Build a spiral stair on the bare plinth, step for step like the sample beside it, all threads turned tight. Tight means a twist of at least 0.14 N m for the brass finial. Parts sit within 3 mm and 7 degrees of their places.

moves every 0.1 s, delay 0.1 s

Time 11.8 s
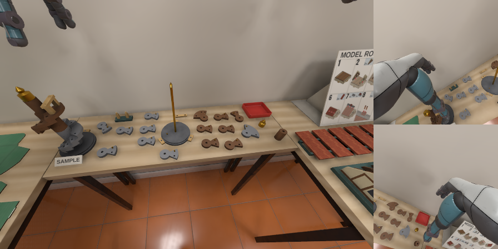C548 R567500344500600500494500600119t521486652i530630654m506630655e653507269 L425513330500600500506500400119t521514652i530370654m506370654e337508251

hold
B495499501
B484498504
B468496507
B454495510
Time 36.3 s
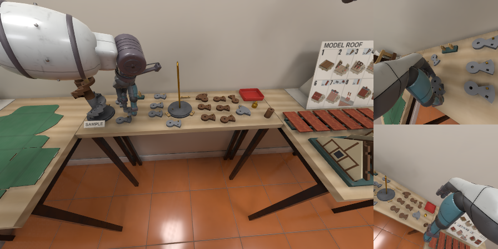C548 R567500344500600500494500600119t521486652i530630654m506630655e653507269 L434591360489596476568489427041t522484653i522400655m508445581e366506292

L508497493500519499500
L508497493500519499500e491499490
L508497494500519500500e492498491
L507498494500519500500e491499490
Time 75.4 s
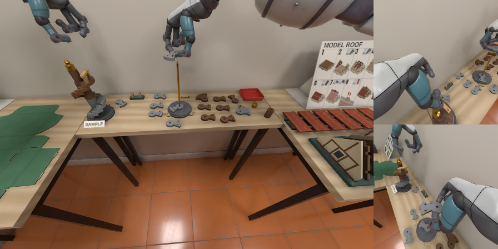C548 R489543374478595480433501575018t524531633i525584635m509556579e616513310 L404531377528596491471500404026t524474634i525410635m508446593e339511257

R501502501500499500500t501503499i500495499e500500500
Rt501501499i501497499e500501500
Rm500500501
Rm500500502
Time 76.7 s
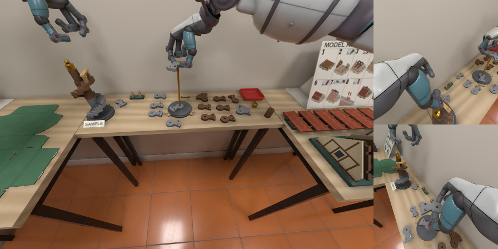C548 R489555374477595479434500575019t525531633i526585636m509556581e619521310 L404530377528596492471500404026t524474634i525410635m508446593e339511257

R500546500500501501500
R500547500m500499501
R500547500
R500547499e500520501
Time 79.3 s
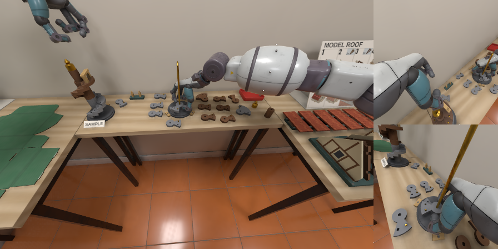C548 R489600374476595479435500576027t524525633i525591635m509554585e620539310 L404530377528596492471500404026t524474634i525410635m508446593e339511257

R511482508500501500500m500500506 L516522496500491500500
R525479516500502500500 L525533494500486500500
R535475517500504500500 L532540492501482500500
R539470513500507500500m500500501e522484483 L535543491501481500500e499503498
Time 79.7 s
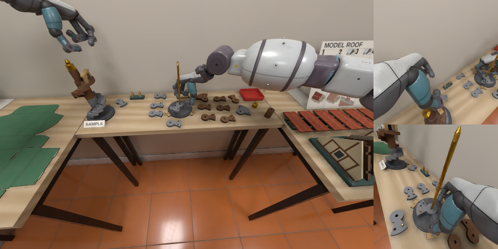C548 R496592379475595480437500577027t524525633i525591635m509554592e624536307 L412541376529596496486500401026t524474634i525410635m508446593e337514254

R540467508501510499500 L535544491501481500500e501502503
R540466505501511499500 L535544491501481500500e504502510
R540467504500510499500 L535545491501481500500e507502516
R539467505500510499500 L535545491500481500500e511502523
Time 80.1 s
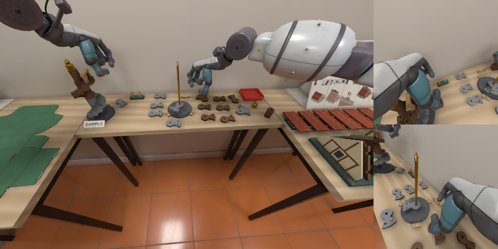C548 R513578382473595485448499585027t524525633i525591635m509554593e634529298 L427560373529596505515501401026t524474634i525410635m508446593e339515258

R534472505500509499500 L535544492500481500500e514505529
R526477503500507499500 L535544492501480500500e518506535
R518485502500505499500 L535545491501480501500e524505541
R512490502 L535544492500481501500e528507545
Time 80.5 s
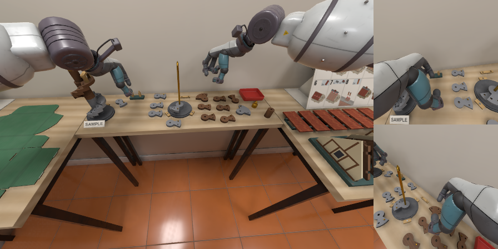C548 R526567384472595488459499591027t524525633i525591635m509554593e640525292 L441579369527595514542502409026t524474634i525410635m508446593e346517272

R507497501500501500500 L532541493500483501500e530509543
R503496501500501500500 L527533495500485501500
R501498500 L519524495500489501500
L512515497499493500500
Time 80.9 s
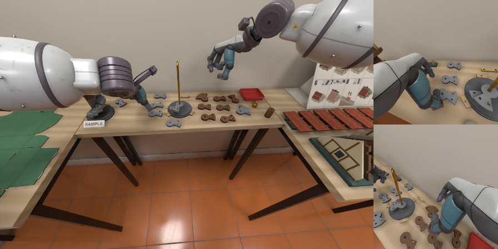C548 R528565384472595489461500592027t524525633i525591635m509554593e641524291 L453594366522595520562502422026t524474634i525410635m508446593e357521287

L506509498499496500500
L503505499
hold
hold
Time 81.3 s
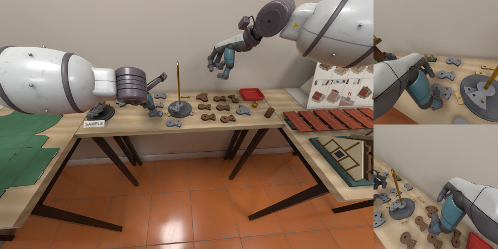C548 R529564384472595489461500592027t524525633i525591635m509554593e641524291 L456598366521596521566502425026t524474634i525410635m508446593e360522290

L500501500
L500506500
L500512500
L500518500e504506504
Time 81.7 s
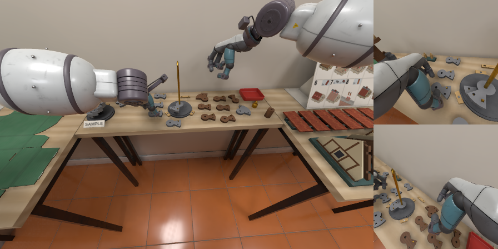C548 R529564384472595489461500592027t524525633i525591635m509554593e641524291 L456600366521596521566502425026t524474634i525410635m508446593e360524290

L500520499
L500516499
L500511500
R500500499 L500505500
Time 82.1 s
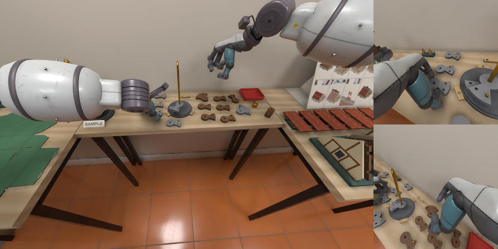C548 R529564384472595489461500592027t524525633i525591635m509554593e641524291 L456606365521596521566502425025t524474633i525410635m508446593e360526291

L500503500t500501500
hold
L500503500
hold
Lt499501501
Lt499499501i500502500
Lt499495500i500505500
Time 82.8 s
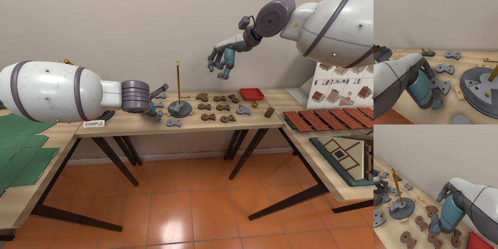C548 R529564384472595489461500592027t524525633i525591635m509554593e641524291 L456606366521596521566502425025t525474633i525410635m508446593e360526291

L500502500t500492500i501508500
Lt500490500i501505500
Lt500496501i500501500
Lt499501500i500502499m500500499
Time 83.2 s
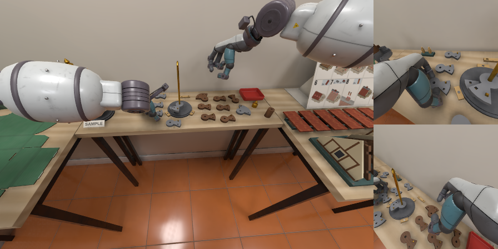C548 R529564384472595489461499592027t524525633i525591635m509554593e641524291 L456606365521596520566502425018t525468633i525415636m508446593e360526291

Lt500499499i501506498m500501496
Lt500497498i501508497
Li501506498m500500496
Lt500494499i501508498m500500496
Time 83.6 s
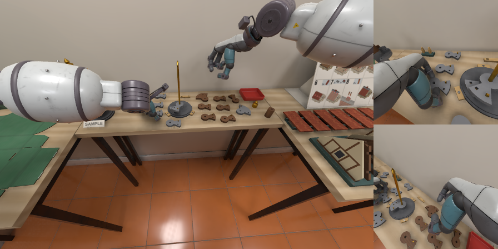C548 R529564384472595489461500592027t524525633i525591635m509554593e641524291 L456607365521596520566502425017t525469633i526416635m509446589e360526291

Lm500500496
Lm500500496
Lm500500496
hold
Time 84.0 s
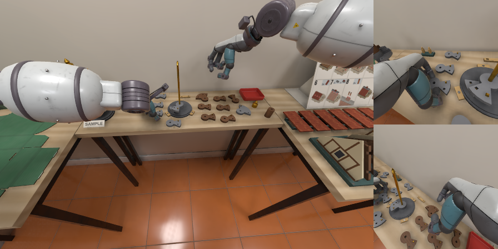C548 R529564384472595489461499592027t524525633i525591635m509554593e641524291 L456606365521596521566502425017t525469633i525416635m509446584e360526291

Lm500500496
L500501500
L500493500
L501483501m500498499e499489498
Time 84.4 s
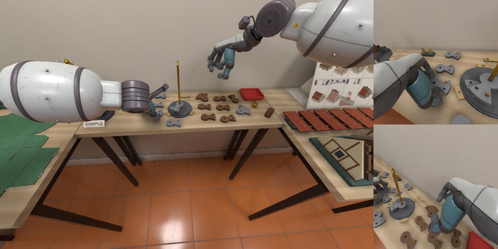C548 R529564384472595489461500592027t524525633i525591635m509554593e641524291 L456606365521596520566502425017t525469633i525416636m509446580e360526291

L504468502500505500500t499497499i501506498m500498499e498481495
L507456502500511500500t499498499i501504499e493477489
L510451502500515500500m500500501e491478487
L513449505500517500500i501504498e494476488
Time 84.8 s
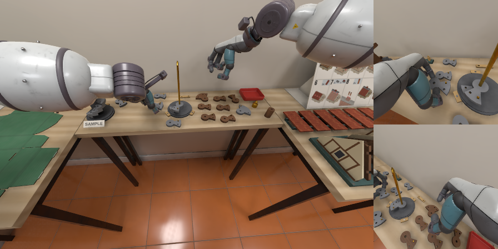C548 R528565384472595489461499592027t524525633i525591635m509554593e641524291 L459590366523596518555502417018t524469634i526416636m509444579e358518287

R500502500 L513453505499519500500t500497499i501505498e494479488
L513452506500519500500t500497498i500505498e494481488
L513450505500519499500t500496498i500506498m500500499e496481489
L514450504500519499500i501505498e497483491
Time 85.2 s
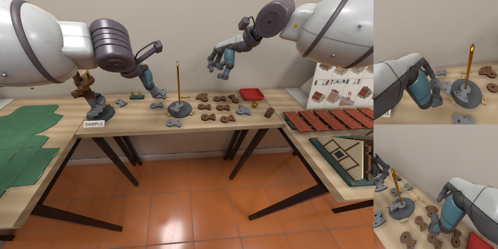C548 R529565384472595489461500592027t524525633i525591635m509554593e641524291 L465569368527596511531502405017t525468633i525417635m509444580e356509283

L513451505500519499500i501506498e499485493
L514452505500519500500t500495498e501486496
L514452505500519500500i501507497e503486498
L514452505500519499500e506487501
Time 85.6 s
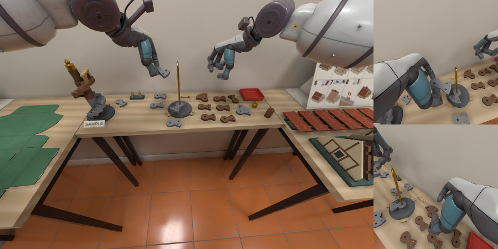C548 R529565384472595489461500592027t524525633i525591635m509554593e641524291 L471549369528596503503502400017t525468633i526417636m509445579e357502281

L514454506500519499500e506490503
L513459505500519499500e508493506
L513469505500519499500e509498509
L514478505500519499500e510500511
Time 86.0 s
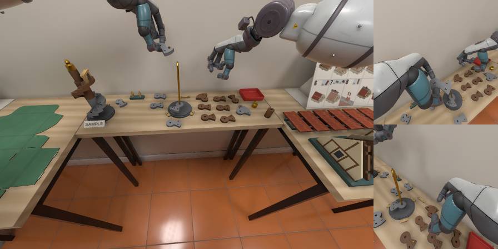C548 R529565384472595489461500592027t524525633i525591635m509554593e641524291 L477531371528596495475502403017t525468634i526417635m509445579e361499284

L514487506500518500500
L514495506500518500500
L514505505499519499500
L514512505499519499500
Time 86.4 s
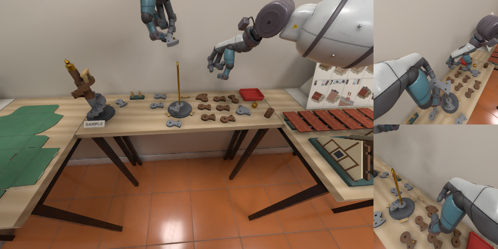C548 R529565384472595489461500592027t524525633i525591635m509554593e641524291 L482529373525596487449502414017t525468634i526417635m509445579e365502290

L514519505500518500500
L514523505500517500500e512520517
L512525503500515499500e509518513
L509524503500512499500t500494497
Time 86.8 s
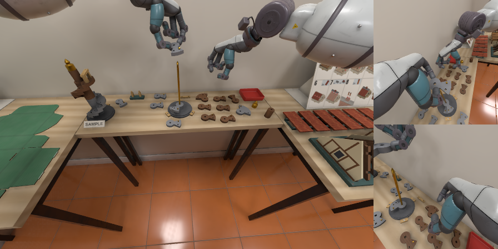C548 R529565384472595489461500592027t524525633i525591635m509554593e641524291 L488538374521596481430502429017t525468634i526417635m509445579e370510297

L505519501500507500500
L502513501500503500500
L501507500t500497498i501505498
Lt500499499i501503499
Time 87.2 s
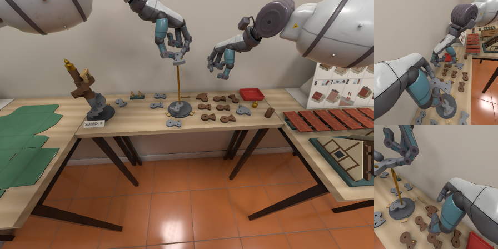C548 R529565384472595489461500592027t524525633i525591635m509554593e641524291 L489544375520596480425502434017t525468633i526417635m509445579e372514299

L500501499m500500501
Lm500500502
hold
hold
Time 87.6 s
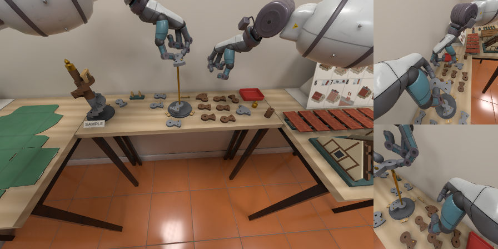C548 R529565384472595489461500592027t524525633i525591635m509554593e641524291 L489544374520596480425502434017t525468633i526417635m509445581e372514299

L500501501498502502500
L500502501496503504500
L501503502494504507500
L501504502494504509500
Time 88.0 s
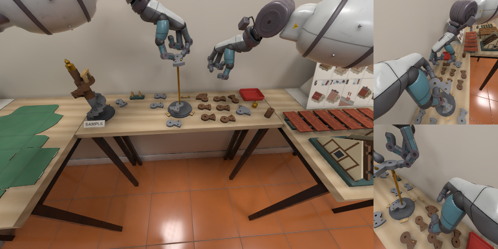C548 R529565384472595489461500592027t524525633i525591635m509554593e641524291 L489545375514596475423495437017t525468633i526417635m509445581e376513302

L502509501496503507500t500498499i500504499
L501516500e504501503
L499528500499501501500i500503499e499509501
L500539500t499497498i500503499e498516502
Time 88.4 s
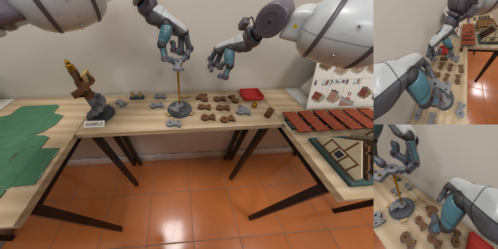C548 R529565384472595489461499592027t524525633i525591635m509554593e641524291 L489552375507595471421487440017t525469634i526417636m509445581e379514304

L500547501500500500500t499498499e496520501
L500547501e495521500
L500546500e496520500
L500547500t500498498e496522500
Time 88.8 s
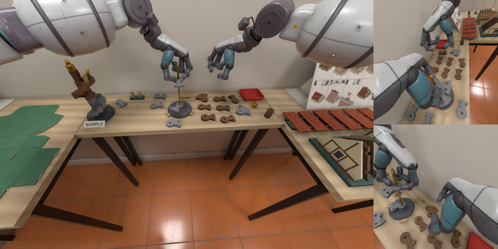C548 R529565384472595489461500592027t524525633i525591635m509554593e641524291 L489571375507595470421487440017t525469634i526417636m509445581e377523305

L501545500e497521500
L501545500e498521500
L501540500m500500501e499518500
L501535500e501516501
